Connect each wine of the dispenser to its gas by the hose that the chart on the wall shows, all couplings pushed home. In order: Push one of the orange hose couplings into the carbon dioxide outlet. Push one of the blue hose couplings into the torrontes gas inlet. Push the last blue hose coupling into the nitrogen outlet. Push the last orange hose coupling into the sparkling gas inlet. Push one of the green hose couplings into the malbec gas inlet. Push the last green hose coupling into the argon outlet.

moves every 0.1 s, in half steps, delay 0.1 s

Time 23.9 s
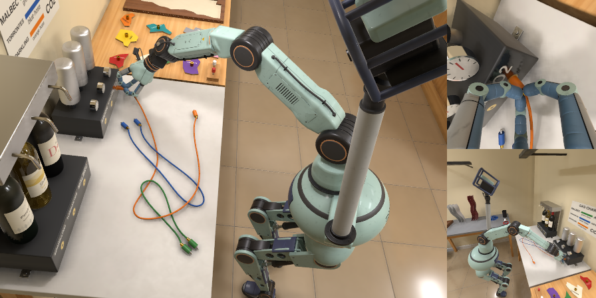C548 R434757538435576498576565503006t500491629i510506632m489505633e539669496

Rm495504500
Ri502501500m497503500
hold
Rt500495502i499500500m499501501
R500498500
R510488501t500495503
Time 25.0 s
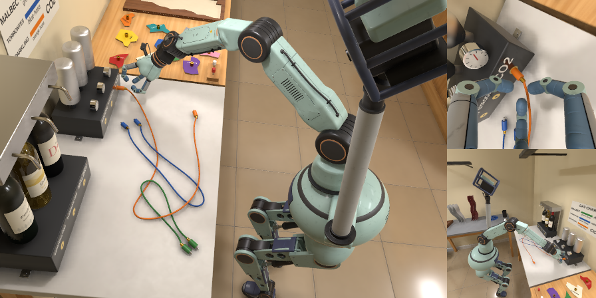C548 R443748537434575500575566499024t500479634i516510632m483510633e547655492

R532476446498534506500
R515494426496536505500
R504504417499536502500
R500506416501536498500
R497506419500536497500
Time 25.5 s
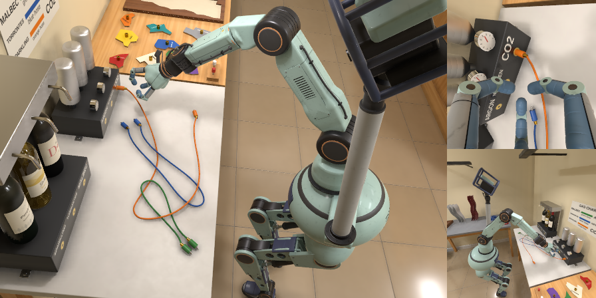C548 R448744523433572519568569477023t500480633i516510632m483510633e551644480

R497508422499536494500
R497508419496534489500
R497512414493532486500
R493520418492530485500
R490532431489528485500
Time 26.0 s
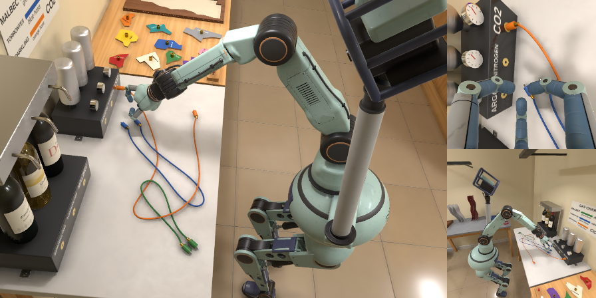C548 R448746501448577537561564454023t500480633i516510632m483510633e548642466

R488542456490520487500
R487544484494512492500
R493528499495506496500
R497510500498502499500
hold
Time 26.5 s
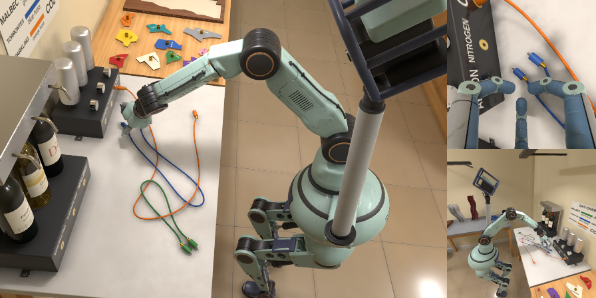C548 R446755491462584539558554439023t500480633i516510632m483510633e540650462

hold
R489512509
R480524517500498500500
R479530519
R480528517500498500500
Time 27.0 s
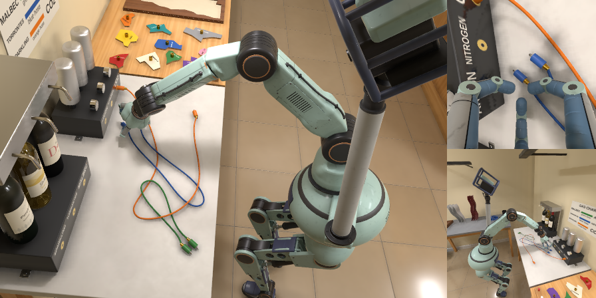C548 R443759493462584539559554440023t500480633i516510632m483510633e536654463

R485526511
R493522505
R499520502
R499514502
R500508500
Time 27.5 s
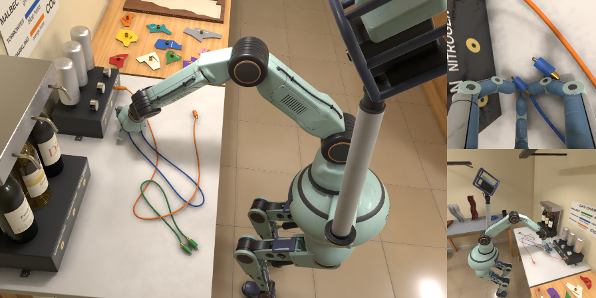C548 R441765495462584539559554440023t500480633i516510632m483510633e533659464

hold
hold
Rt500501500
Rm501500500
Ri501500501
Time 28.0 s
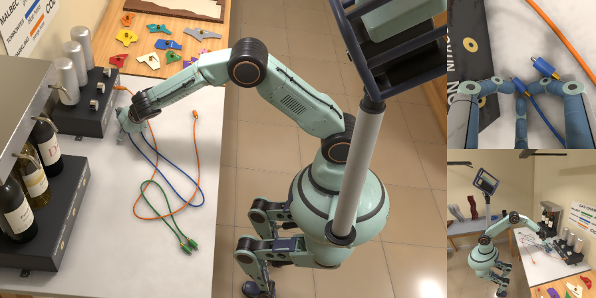C548 R441766495462584539559554440022t500481633i516510632m483509633e533659464

hold
Ri496497500m505498500
R500504503t500499500
Ri495497500m505498500
Ri500500499m505497499
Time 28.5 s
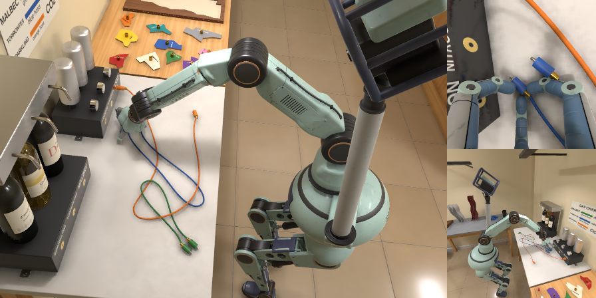C548 R441766495462584539559554440019t500481632i515508633m487508633e533659464

Rt500504498i495497497m504497497
Rm504498497
Rt500505498m503498497
R503502503t500504499
hold
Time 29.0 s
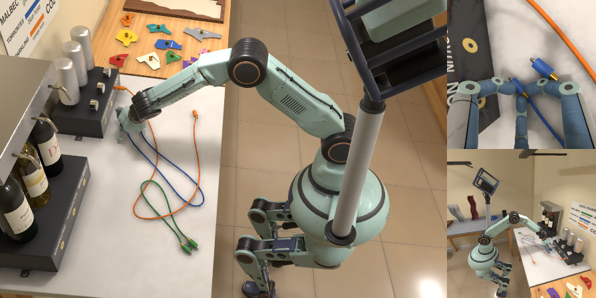C548 R441766495462584539559554440014t500482631i513507632m489506632e533659464

R503504505
R503502505
R503500503
R502496501
R500492500t500502500i496498497m504498497
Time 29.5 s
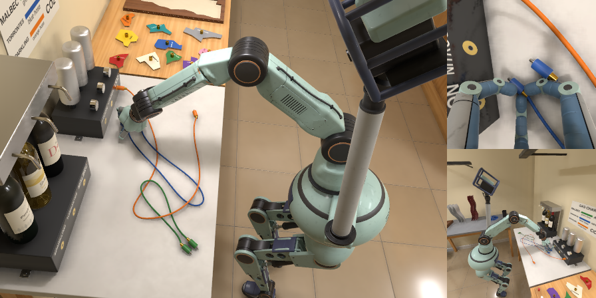C548 R441765496462584539559554440012t500484630i512506632m489506632e534658464

R501488498i496498498m504498498
R503486497t500502500i495498498m505498498
R504486495t500502499i494498497m506497497
R504482495t500503499i493497496m507497496
R505480497t500504499i492497495m508496495
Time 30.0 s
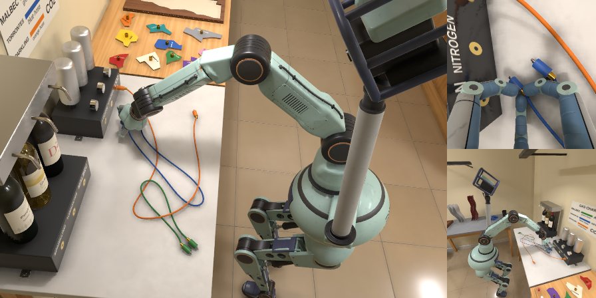C548 R442762495462584539559554440008t500486630i511505632m490505632e535656464

R507476495
R505478494t500503499i491496494m509497494
Rt500503499i490496494m511497493
Rt500504499m511497493
R500500500i489495492m512496492
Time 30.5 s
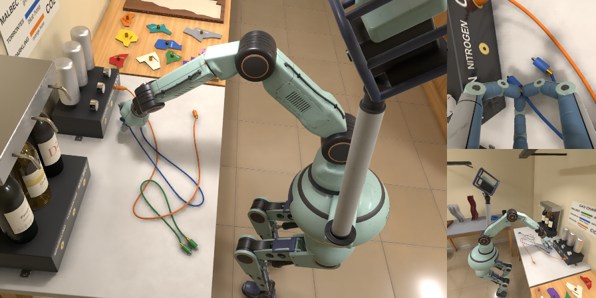C548 R443758494462584539559554440004t500490629i510504631m491502632e537653463

Rt500504498i488494491m513496491
R500494497t500505498i487494491m514495490
R499484489502498501500i486493490m515495489
R499474473504498501500t500504499i487494491m513496491
R499464457507496501500i488494491
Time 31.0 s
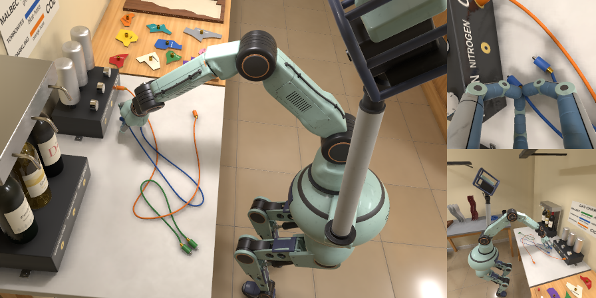C548 R443755493461583539559555441003t500492629i509504633m491502633e539651462

R500464440509494502500t500503499i488495492m512496492
R504470420513490503500i489495492
R507482407517488501500t500502499m511497492
R510492401517486501500i489495493
R509498398514482502500t500502500i490496493m511497493
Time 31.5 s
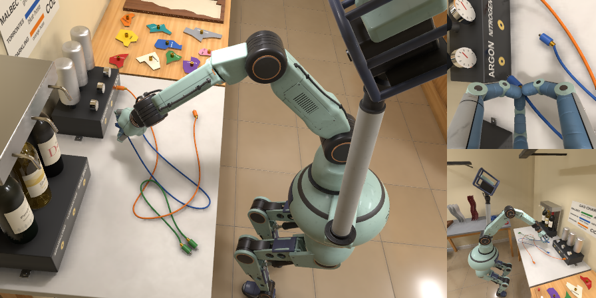C548 R444748472456578545563562453002t500492629i509504633m491502633e542646451

R509502396513480503500
R511502400510480506500
R511502400508478506500
R511502397505474507500
R512502398501474506500
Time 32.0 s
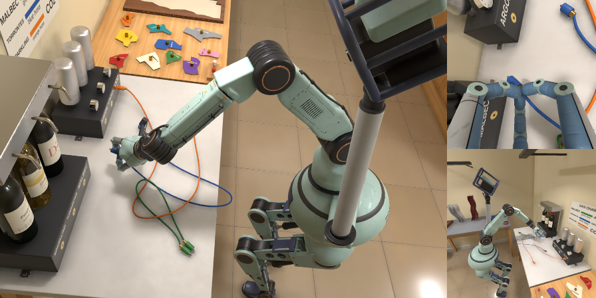C548 R447747447445571544567569471002t500492630i509504634m491502634e543645441

R512500401497474503500
R511500400493472502500
R510502401492472501500
R508502403490472499500t500503499i488495492m512496492
R498510409488474498500i489496493m510497493
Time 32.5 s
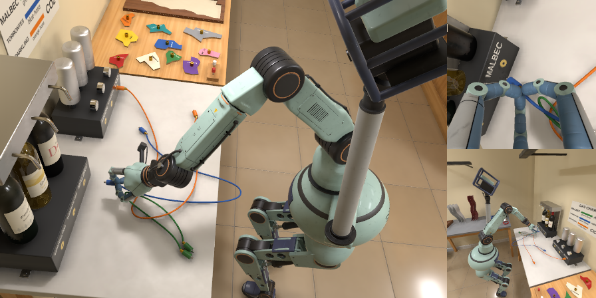C548 R450748415433570524570571488002t500492630i510504634m491502634e547644432

R474524429487480500500i488495492m512496492
R453536453489488501500t500504497i487494490m513495490
R443536481492494501500t500505497i486494489m514494490
R448526500
R458514507
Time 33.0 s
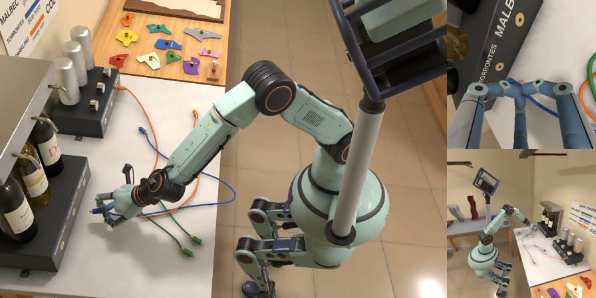C548 R442755401431572510571570491002t500492630i509503634m491502634e541651429

R471506504t500504498i487495490m513495491
Rt500503499i489496492m511496493
R496500502
hold
hold
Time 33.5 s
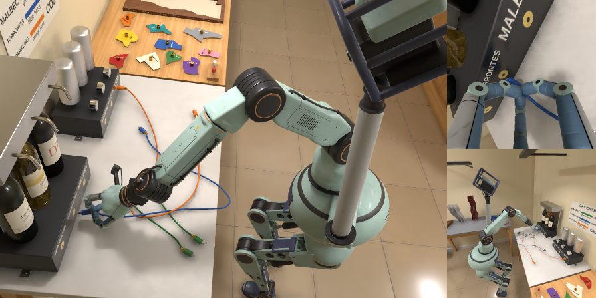C548 R435757402431572509571570491002t500492630i509503635m492502634e538656429

R500500497499508504500
R499500494501516506500
R502502491501520506500
R502502491501520506500
R498500496499512504500
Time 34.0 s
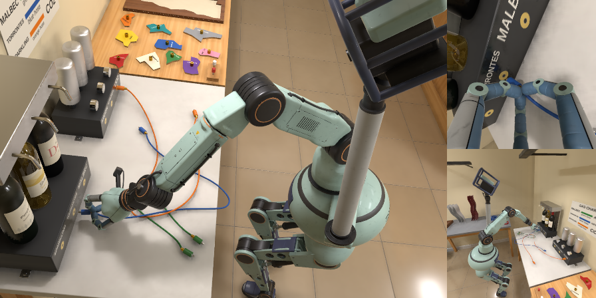C548 R435757401430569517567572483002t500492630i509504635m492502634e537658425

R496500499
R494500501
hold
hold
hold
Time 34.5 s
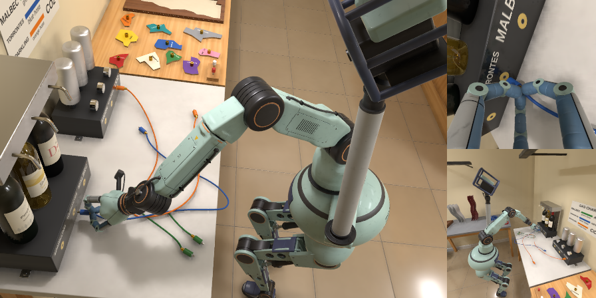C548 R435757401430568519566573480002t500492630i509504635m492502634e537659424

R497502497500506503500
R493504496501510506500
R490504497
R492502501
R493498502
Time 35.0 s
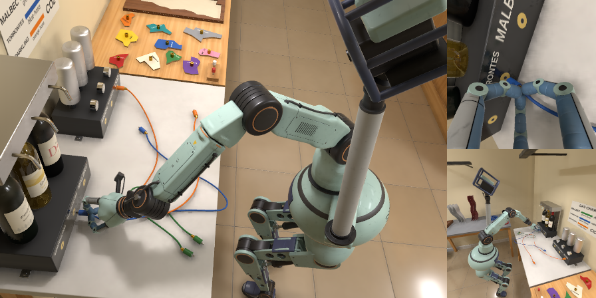C548 R433758400429567522563574478002t500492631i509504635m492503634e536661423

R494500501
R493500499
hold
R494500501t500504498i488495491m512495491
Ri487494489m513494490
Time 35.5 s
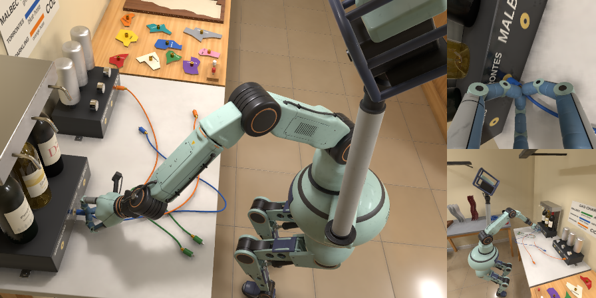C548 R432757400429567522563575478002t500492630i509504635m492503634e535662423

Rt500505497i485493489m514494489
hold
R497500500502498501500
R494500501500490503500
R494500501499480502500
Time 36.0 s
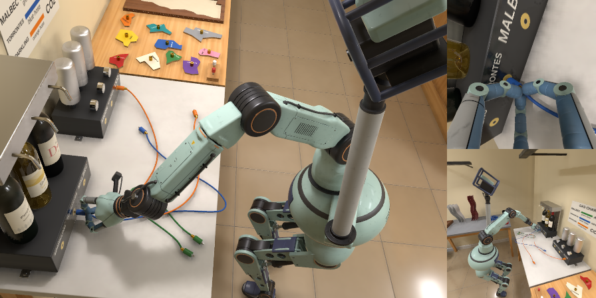C548 R432757400429566522563575478002t500493630i509504635m492503634e535662423

R495500503500476500500
R495500503500474500500
R494500501497474500500
R494500501497476500500
R496500502500484500500
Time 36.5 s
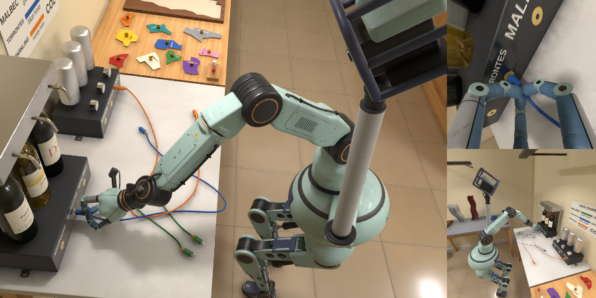C548 R432757400425566504566575493002t500493630i509505634m491503634e536658429

hold
hold
R493502502
R492502504
R489500501
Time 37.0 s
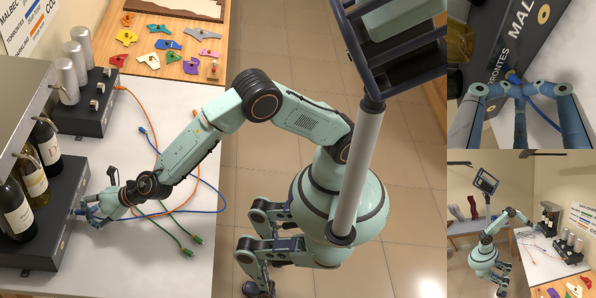C548 R431757400425566501566575496002t500493630i509505634m491503634e536657430

R487500500
R484500500
R480500502
R476500504
R473500504
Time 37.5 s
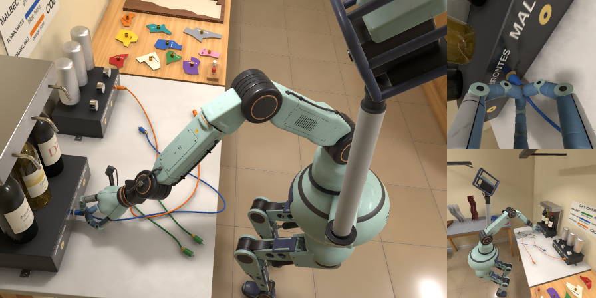C548 R431757400425566501566575496002t500494630i509506634m491504634e536658430

R480502502
hold
hold
R486502501t500502499i488491491m513493491
R489502501t500496501i496496495m505498495
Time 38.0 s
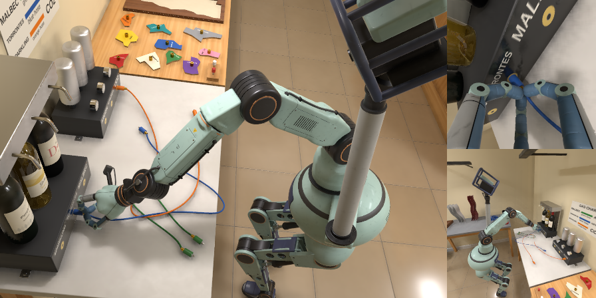C548 R429757400425566501566575496002t500494629i509507634m491504634e535659430

R492500501t500489503i505501498m496503498
R494500501t500487503i508503499m493505499
R502500501i508503500m492506500
R507500501m493505501
Rm497502500
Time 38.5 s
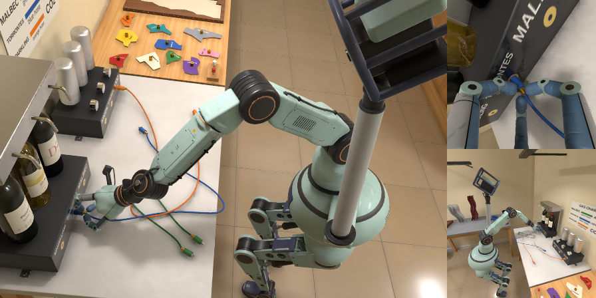C548 R429757401425566501566575496020t500482632i516509632m485509632e536658430

Ri500500501
R500502500m501499500
hold
hold
hold
R511488499
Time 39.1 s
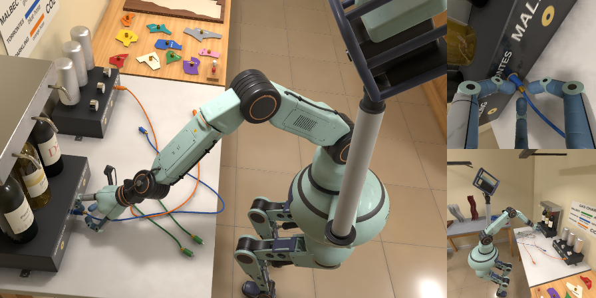C548 R430757400425566501566575496022t500481633i516510633m483510633e536658430

R525476498
R540460499
R551452501500502500500
R559452520503508500500
R559462544507514498500
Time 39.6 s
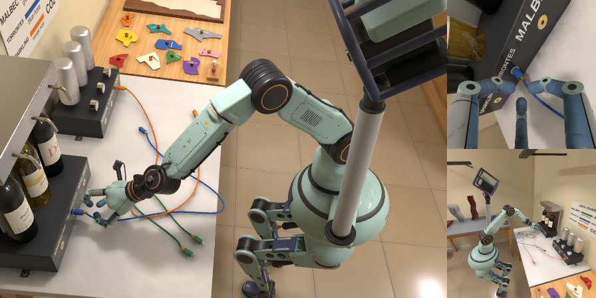C548 R438749400425566501566575495022t500481633i516510633m484509633e542649431

R549480572508520496500
R535496595509526495500
R528504604509530495500
R525504604508530494500
R525504604506530492500
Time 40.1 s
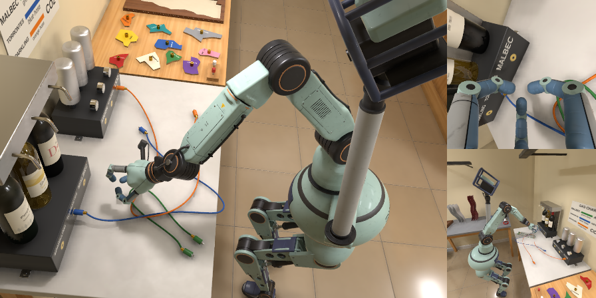C548 R450744421428567520566574488022t500481633i516510633m484509633e550640438

R525504604502530491500
R523506603499530489500
R524506609496530489500
R525504604493528489500
R525504604491526489500
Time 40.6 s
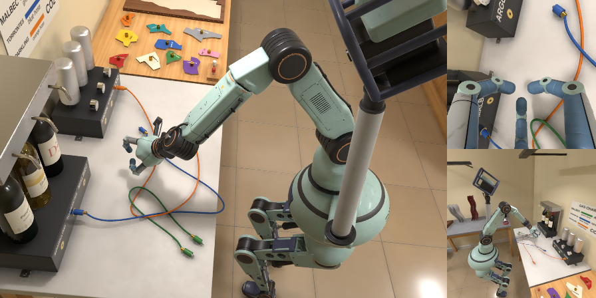C548 R457746450442572538566569470022t500481633i516510633m484509633e551638446

R525504604486524491500
R524506606485522493500
R518516593487520494500
R512528583488518495500
R501540558491512495500
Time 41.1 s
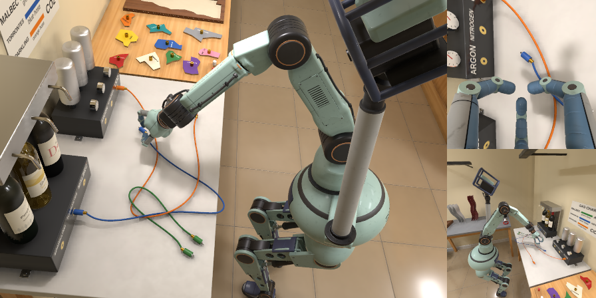C548 R463748479457581540562559448022t500481633i516510633m484509633e553636457

R495542535495506496500
R496526515498502499500
hold
hold
hold
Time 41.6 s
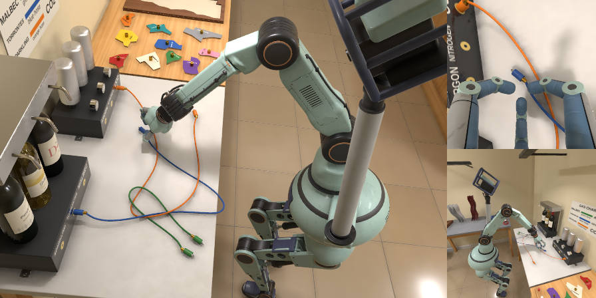C548 R463756488461584538560555442022t500481633i516510633m484509633e549640461

hold
R491512508500498500500
R482524516500496500500
R479530519498494499500
R480528517
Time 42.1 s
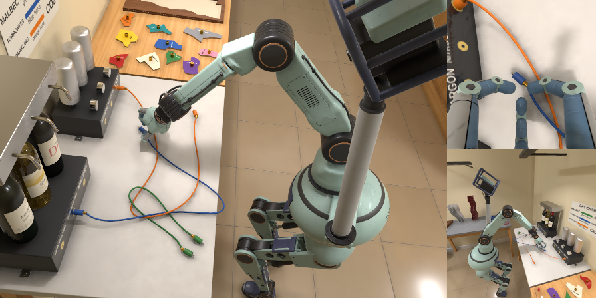C548 R461759490460584537561554443022t500481633i516510633m484509633e547643462

R487526513
R492522506
R497518503502498501500
R500514500
R500508500
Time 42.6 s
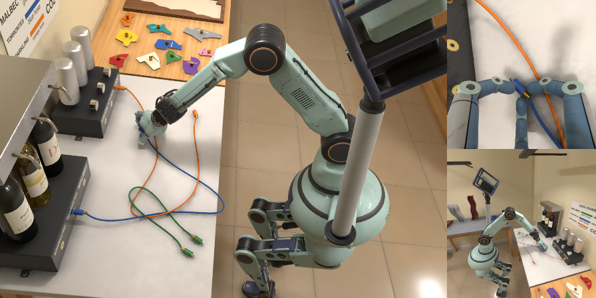C548 R458765492460584537563554444021t500481633i516508632m484509633e542648464

R500506500
hold
Ri501503501m500501500
Ri496500501m505498500
R499506502i496499501
R499506504
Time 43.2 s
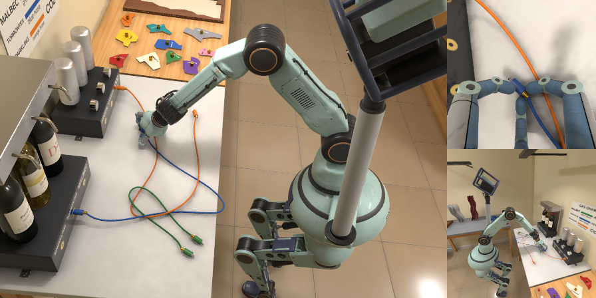C548 R458766492460584537563554444020t500481632i515507632m485508633e542648464

Ri495499500m505498500
Ri495499500m504498500
Rt500504499i495498498m505497497
Ri495498497
R497502500t500505498m506497495
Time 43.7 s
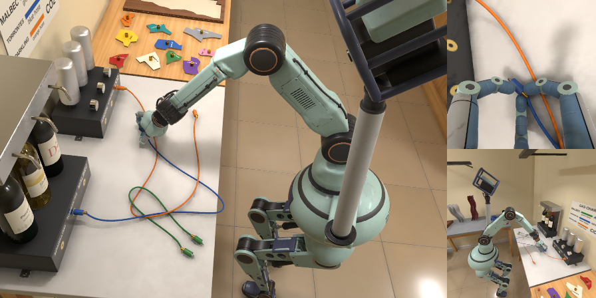C548 R458766492460584537563555444014t500481632i512506633m488506634e542648464

R497500500m506497496
R499496502i494498497
R500492500t500503499i493498496m507497496
R501488498t500503499i493497496m507497496
R504486495t500502500i495499497m505498497
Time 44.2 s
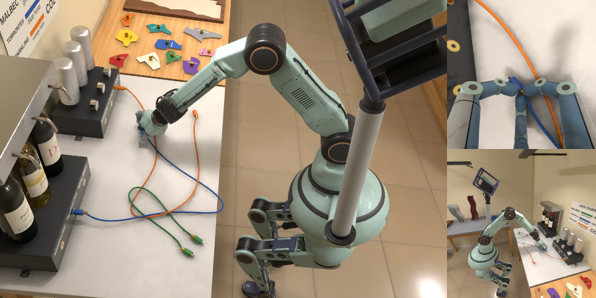C548 R458764492459584537563555444009t500486630i511505632m490504632e543647464

R505484497i494498497m506498497
R505480497t500502500i493498496m507498496
R505476494t500503499i492497495m508497495
R506478492i491496495
R504486495t500504498i491496494m509496494
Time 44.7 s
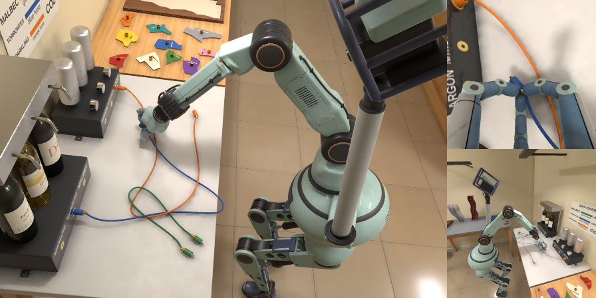C548 R460759491459584537562555444008t500487631i511505632m490504633e545644463

Rt500504498i490495493m510496493
Rt500505498i489495492m511495492
Ri488495492m512495492
Rt500505497i488494491m513494491
R500498503t500506497i487494490m514494490
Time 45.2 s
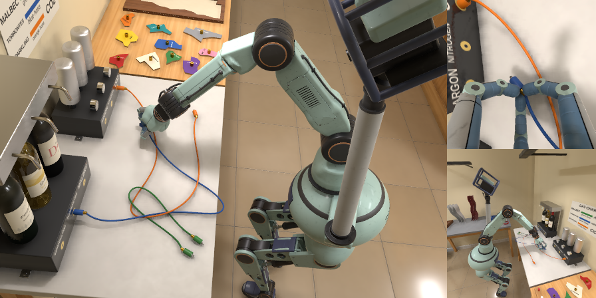C548 R460758491459584537563555444006t500488630i510505633m490504633e547643463

R497488510499498502500t500506497i486493489m514493489
R490478521501492506500t500504499i485495489m515495489
R484476538502482510500
R480480551504472511500i485495490m515495490
R481488557501466511500
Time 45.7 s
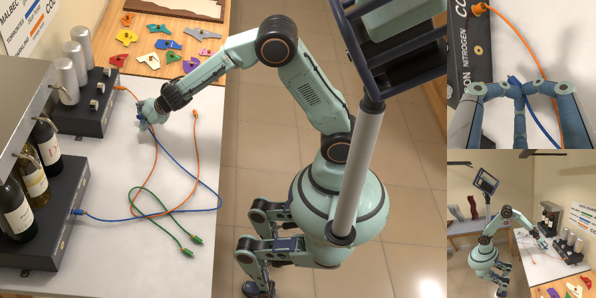C548 R457754497452581533565558451003t500492628i510502633m490502633e549641465

R482496556499462510500t500504499m515495489
R482498553499462510500i485495489
R480500551498464512500
R476504550497464510500
R472508547497464510500
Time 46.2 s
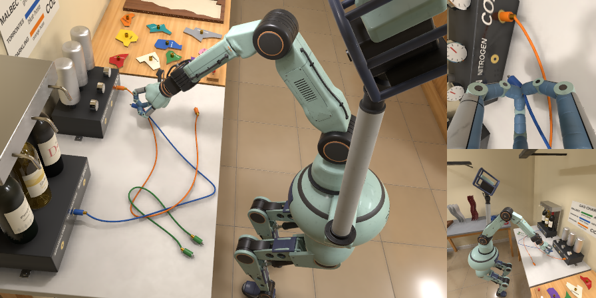C548 R451753512435575511572565477002t500492629i510503633m491502634e549645478

R462516533496468507500
R453520518496472507500
R455516507498484506500
R466506503
R482500500t500503499i486495490m515495490
